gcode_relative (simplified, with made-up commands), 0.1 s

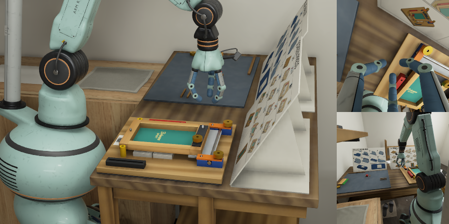R 225 -340 102, 0 -1 -100, -87 -49 1, 35, tips 0 -25 146, 22 12 147, -22 12 147. Base. Camera -911 -1355 766, 63 65 -42, 71 -70 -3

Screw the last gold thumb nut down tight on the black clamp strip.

G91 G1 X22.3 Y15.1 Z-1.6 A0.0 B-0.1 C7.5 S34.9
